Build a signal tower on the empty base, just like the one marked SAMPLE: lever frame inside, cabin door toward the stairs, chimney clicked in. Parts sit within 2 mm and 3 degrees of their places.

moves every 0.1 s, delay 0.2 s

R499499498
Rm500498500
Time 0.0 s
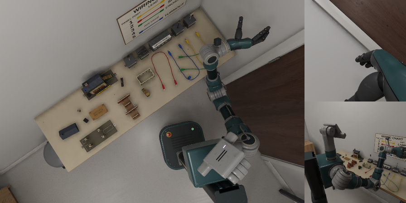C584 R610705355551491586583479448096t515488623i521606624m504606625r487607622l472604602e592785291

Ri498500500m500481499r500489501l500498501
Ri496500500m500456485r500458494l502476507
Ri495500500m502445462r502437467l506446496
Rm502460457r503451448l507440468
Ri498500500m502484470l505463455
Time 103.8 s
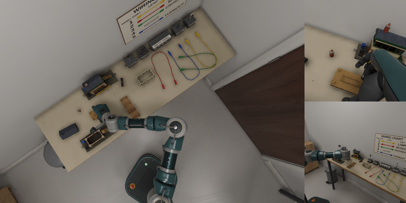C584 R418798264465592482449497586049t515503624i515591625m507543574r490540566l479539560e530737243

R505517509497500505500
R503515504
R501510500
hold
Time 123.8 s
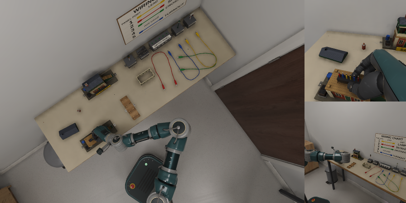C584 R415797230447579469446497584002t515535624i516560626m507545563r490543556l478542551e533742242

R500504498
hold
Rt500508497i501490497
Rt500510497i502488496
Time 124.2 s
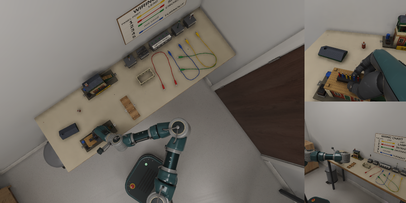C584 R415799230447579469446497584002t516535624i516560626m507545563r490543556l478542551e533742242

Rt500512496i502487495
R500499499i502486495
Ri502487495
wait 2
Rt501512496i502489496
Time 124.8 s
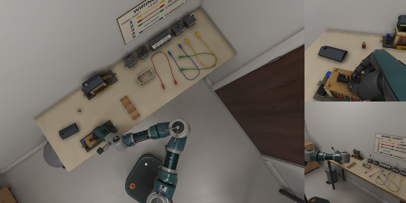C584 R415799230447579469446497584001t516535624i516559625m507545563r490543556l478542551e533742242

Rt500505499i501495499
Rt500499500i500501500
hold
Rt500498500i500501500
Rt500498500i500502500
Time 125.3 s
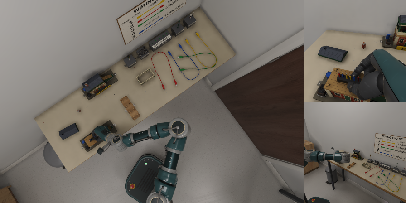C584 R415799230447579469446497584003t516535624i516560626m507545563r490543556l478542551e533742242

Rt500496500i499503500
Rt500496500i499503500
Rt500496500i500501500
Rt500499500
hold
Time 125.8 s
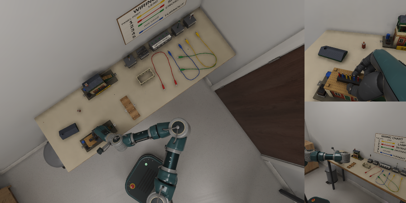C584 R415799230447579469446497584009t516531624i515564625m507545563r490543556l478542551e533742242

hold
R501493498t500497500i500503500m500500502r500499502l500499501
R501485498501500500500t499491500i499509500m500497504r500500504l500500503
R503475501502500499500t499486500i499514500m500499507r500499504l500499503
R506471507502500497500t500483500i500517500m500500506l501497504
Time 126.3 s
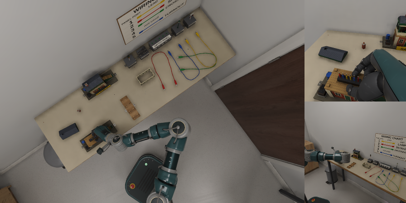C584 R415797230447579469446497584012t516528624i516566625m507544564r490542557l478541552e533742242

R515476519505500493500t500483500i500517500m499501506r500497504l501498504
R524485531508500488500t500488500r500498504l501499503
R530494538509500485500m500500503r500499504
R531498540509500484500l500500502
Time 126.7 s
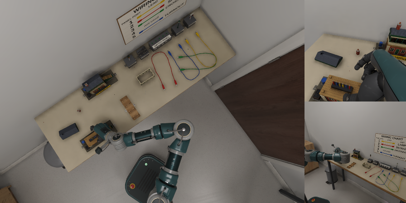C584 R420787236453584474446496584042t515508625i515586626m506543572r490540563l479539557e537739241

R531502540510500484500m500500501
R531503540510500484500r500500501
R531504540511500484500
R531504540511500484500
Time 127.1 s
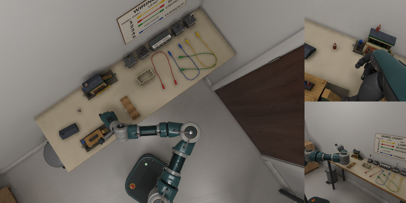C584 R433788253473595486446497584048t515504624i515589626m506543574r490540565l478539559e543738238

R531504540510500484500
R531504540510500484500
R530504540511500484500
R531505539511500484500
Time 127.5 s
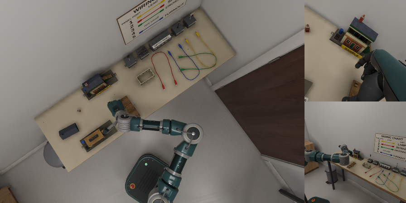C584 R447790271495600500445497584048t515504624i515589626m506543574r490540566l478539559e546738237

R531505539510500484500
R531505540510500484500
R530505540511500485500
R531506539511500485500
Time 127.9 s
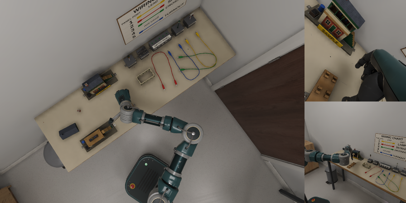C584 R461792289518597514445498583048t515504624i515589626m506543574r490540566l478539559e546738237

R530506538511500485500
R528507536510500486500
R525508531509500487500
R522508527508500489500
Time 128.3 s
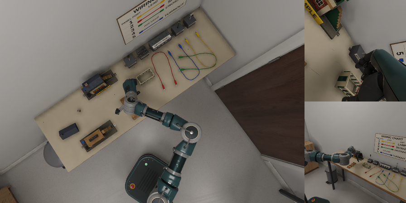C584 R474794306538588528444498583048t515504624i515589626m506543574r490540566l478539559e545738237

R518509522507500491500
R514510517505500493500
R510510510503500495500e495499503
R506509505502499498500e496498503
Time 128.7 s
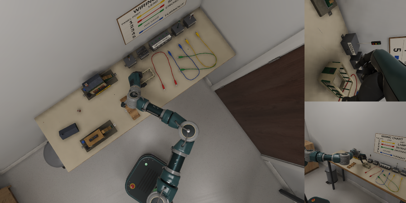C584 R483798318551578536444498583048t515504624i515589626m506543574r490540566l478539559e543740238

R502505501
R501502499501500500500
hold
hold
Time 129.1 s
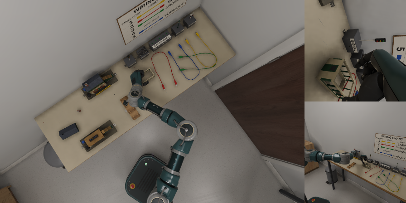C584 R485801321553576538443498582048t515504624i515589626m506543574r490540566l478539559e541739239

R500499499
hold
R501501500
R503505501501500500500
R504508502
R504508502501500500500
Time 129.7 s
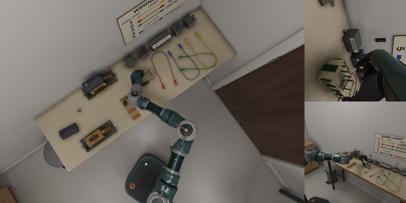C584 R485802321553576538444498583048t515504624i515589626m506543574r490540566l478539559e541739239

R504507501
R504506500t500505500i500496500m500500499r500500499
R503503500t500502500i500499500m500501500r500501500
Rt500503500i500498500m500501500
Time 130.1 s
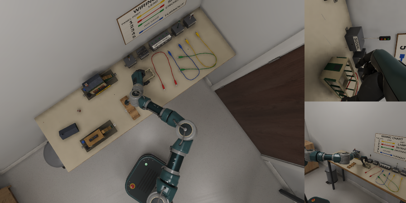C584 R487805322553575539444497583048t515504624i515589626m506543574r490540566l478539559e541740239

Rt501509500i501491500m500500498r500500499l501501499
R500499498t500502500i500499500m500499500r500499500l501500500
Rt500507500i500493500m500499499r500500499l500500499
Rt500502500i500497500m500500501r500500501l500500501
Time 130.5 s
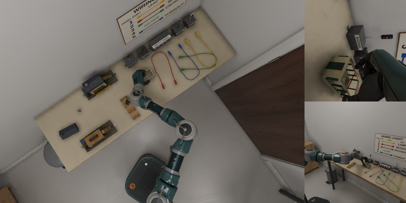C584 R487806323553575539444497583041t515509624i515585626m506544574r490541566l479539559e541740239

Rt500503500i500496500
Rt500503500i500496500
Rt500510499i501490499m500500498r500500498l500500498
Rt501516498i502484498m500500497r500500497l501500497
Rt501517498i501484498m500500497r500500497
Rt501519497i501482497m500500497r500500497l501501497
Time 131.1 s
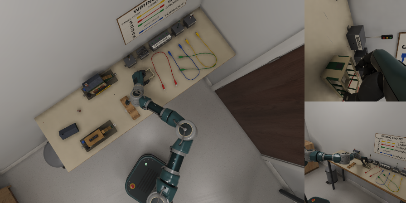C584 R487806323553575539444497583034t515513625i515580626m506544573r490540566l479539559e541740239

Rm500500497r500500497
Rm500500497r500500497l500500498
Ri502481497m500500497r500500497l500500498
hold
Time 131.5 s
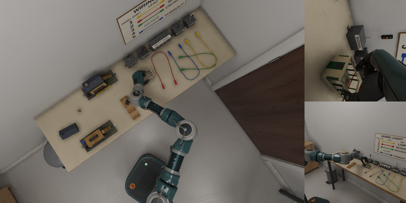C584 R487806323553575539444497583032t515514624i515580625m506544568r490540561l479540555e541740239

Rm500500497r500501497l500501498
hold
hold
Rm500501498r500501499l500501499
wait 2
R500489498r499501499
R498480496501498500500
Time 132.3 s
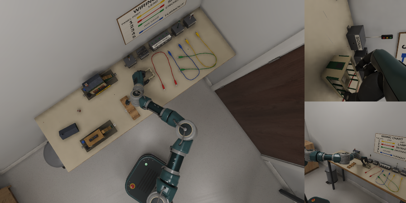C584 R487806323553575539444497583033t515514624i515579626m506545563r490542557l478542551e541740239

R494476490501493500500
R490479484500487500500
R487484479500482500500
R485490476500480500500
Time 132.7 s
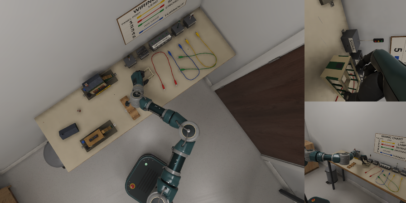C584 R486799320551575543438496579033t515514624i515579626m506545563r490542556l478542551e543739238

R484494474500478500500e518500489
R484495474499478500500e517501489
R484494475499478500500e517500489
R484493475500478501500
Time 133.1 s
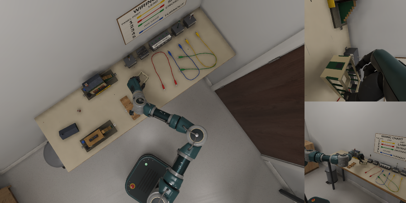C584 R479796311536574556418497557033t515514624i515579626m506545563r490542556l478542551e552738233

R484494475500478501500
R484494475500478500500
R484494476499478500500
R484494476499478500500
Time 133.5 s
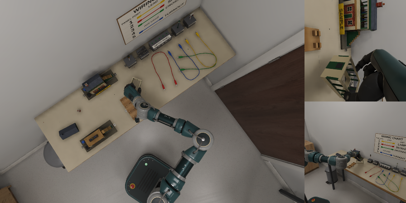C584 R472793303519574564406497533033t515514624i515579626m506545563r490542556l478542551e558737229

R484495476499477500500
R484494476500477500500
R485494477500478501500e504502498
R484494476500478500500e502505499
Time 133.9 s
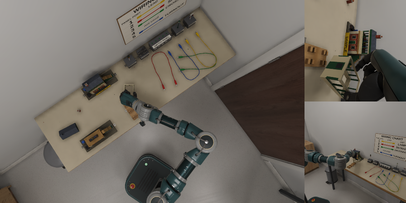C584 R464791292496575566400498497033t515514624i515579626m506545563r490542556l478542551e561735226

R483494477500478500500
R483495476499478500500
R483494477499478500500
R483494477500477500500
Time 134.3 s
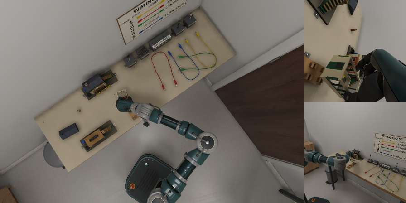C584 R457789284478575563405498470033t515514624i515579626m506545563r490542556l478542551e562736226

R483494476500477501500
R483494477500477501500
R483493477500477500500
R483494477500478500500
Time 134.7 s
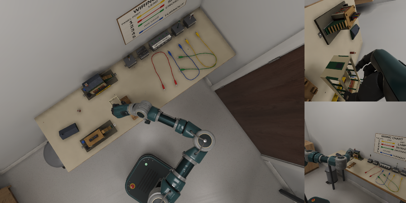C584 R450787274459575552419497441033t515514624i515579626m506545563r490542556l478542551e559737228

R483494477500478500500
R483494478500478500500
R483494478500478500500
R482494479500478500500
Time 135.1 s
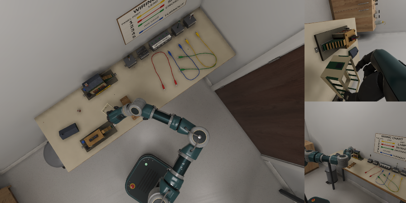C584 R441784264443575535445497416033t515514624i515579626m506545563r490542556l478542551e553738232

R482494478500478499500
R482494478500478499500
R482494478500478500500
R482494478499478500500e468497513
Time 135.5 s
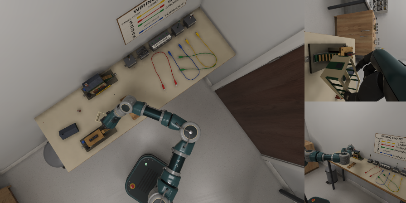C584 R433782254436575515475498403033t515514624i515579626m506545563r490542556l478542551e543738238

R482495478499478500500e465497512
R482494478500478500500e463498511
R482495478500478500500e462500509
R481494478500478500500e460499506
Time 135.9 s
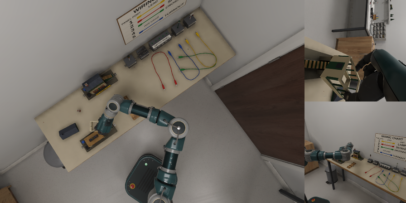C584 R426780245434575493506497400033t515514624i515579626m506545563r490542556l478542551e530737243

R481494479500478500500e459499505
R482495479501479500500e459497503
R483497480500481500500
R485502482500483500500
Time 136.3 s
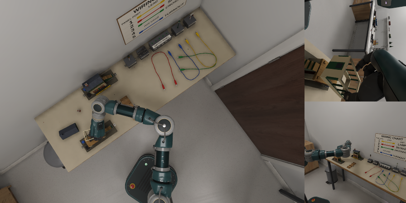C584 R419778237439575475534497406033t515514624i515579626m506545563r490542556l478542551e514737246

R490513488500488500500
R495522493501493500500t500518497r500501500
R499523496e494515499
R500517498e495514500
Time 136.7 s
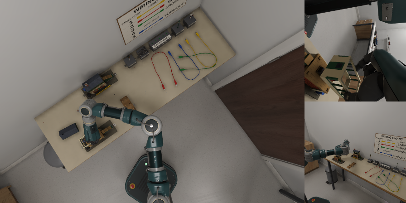C584 R413781229447575461556497417033t515514624i515579626m506545563r490542556l478542551e500737246

R500509499
hold
hold
R501499498
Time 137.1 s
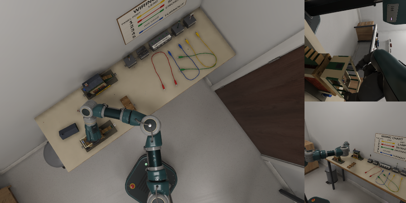C584 R412787229447575461557497418033t515514624i515579626m506545563r490543556l478542551e499742246

hold
R501501498500500499500
R502502498501499499500
R502502497
R502501497501499499500
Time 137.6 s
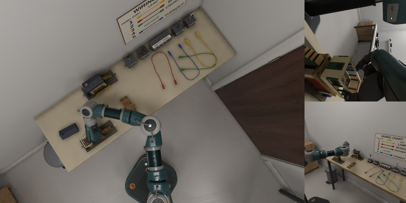C584 R413788229448576461557497418033t514514624i515579626m506545563r490543556l478542551e499742246

R501502498501500499500
R500503499
R500504499
R501504498
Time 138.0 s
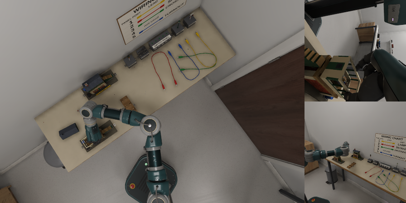C584 R413789228449577461558498419033t514514624i515579626m506545563r490543556l478542551e498742246

R501504498
R501503499
hold
hold
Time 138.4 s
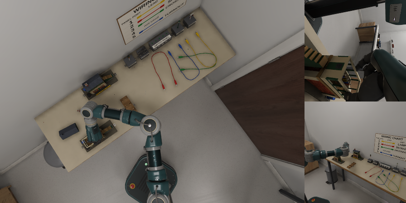C584 R413791228449577461558498419033t514514624i515579626m506545563r490543556l478542551e499742246

hold
Rt501509499i501491499
Rt501500500i500499500
Rt500499500i500501500
R500500498t500499500i500501500
Rt500498500i500502500
Rt500497500i500502500
Rt501493500i501506500m500499504r500498503l501498502
Rt501495500m500498507r500497504l500499503
Rm500498507r500497504l500498506
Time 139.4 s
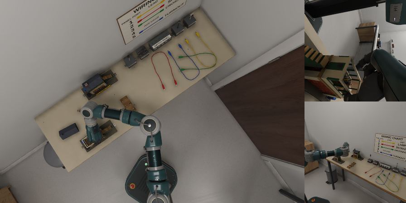C584 R413791228449577461558498419038t514511624i514583625m506545563r490543556l478542551e498743246

Ri500501500m500500506r500499505
Rm500501504r500500504l500500503
Rm500501503r500501503l501500502
Rr500500502
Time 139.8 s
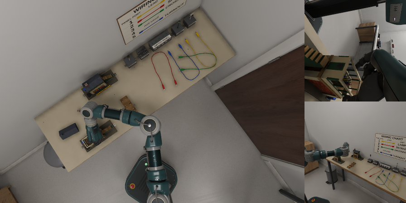C584 R413791228449577461558498419044t515506624i515588625m506543571r490539562l478539557e498743246

Rm500500501r500500502
Rl500500501
R500495499t500496500i500504500
R500485499500501500500
R499480499500504500500
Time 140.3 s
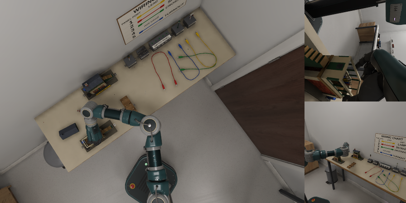C584 R413791228449577461558498419045t515506624i515588626m506543574r490540566l478539559e498743246

R496481499500510500500
R493487498500515500500e512493501
R492492498501519500500
R491497498501521499500
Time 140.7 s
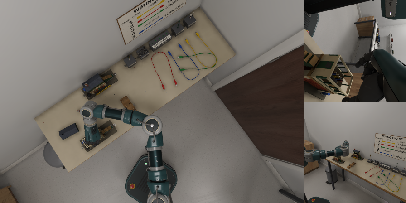C584 R412785229447577465552498415050t515502624i515592626m506543574r490540566l478539560e501741246

R491500498500521499500
R490502498500521499500
R490502499500522500500
R490502498501522500500
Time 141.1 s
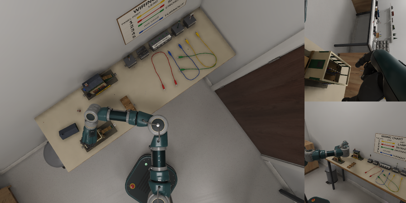C584 R408783229439578484523498403050t515502624i515592626m506543574r490540566l478539560e507739246

R491502498501521499500e511495500
R490502498500521499500
R489502499500522500500
R489502498500522500500
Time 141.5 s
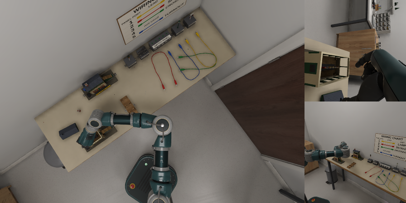C584 R403784230439579504492498400050t515502624i515592626m506543574r490540566l478539560e512738246

R490502498500521499500
R489502498500521499500
R489503498500521499500e495487500
R489502498500522499500
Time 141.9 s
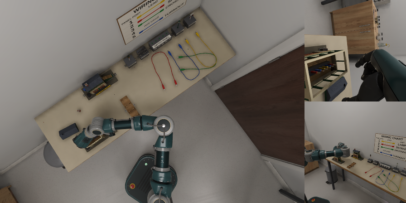C584 R399785230442579520465498406050t515502624i515592626m506543574r490540566l478539560e514736246

R489502498500522499500
R489502498500522500500
R488502498500521500500
R488502498499521499500
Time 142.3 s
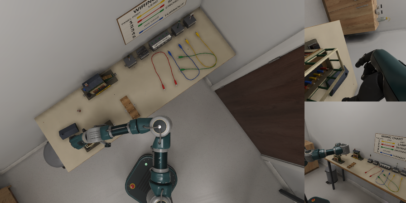C584 R395787231453580536438499422050t515502624i515592626m506543574r490540566l478539560e510730246

R488503499499522499500
R488502499500522500500
R487502500500522500500
R487501500500522500500
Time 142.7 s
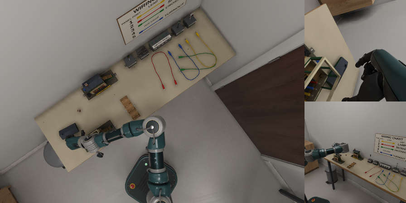C584 R390788232468581549415499447050t515502624i515592626m506543574r490540566l478539560e503730246

R487502500500522500500
R488502499500522500500e469501494
R488502500500522500500
R488502500500522500500
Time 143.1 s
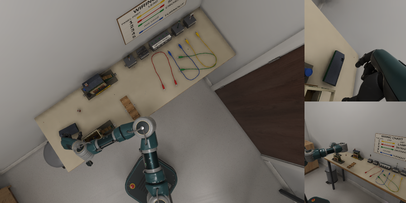C584 R385789232485582556403498476050t515502624i515592626m506543574r490540566l478539560e492733245

R488502500499522499500
R488502501500521499500
R487502501500521500500
R488502501500521500500
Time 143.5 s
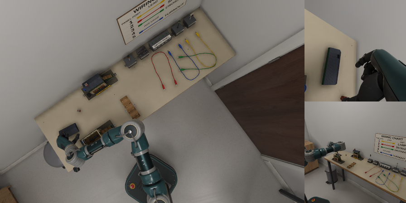C584 R380790233503583556400499508050t515502624i515592626m506543574r490540566l478539560e478733241

R488502501500522500500
R488502501500522500500e468502482
R488502501500521500500
R488502501500521500500
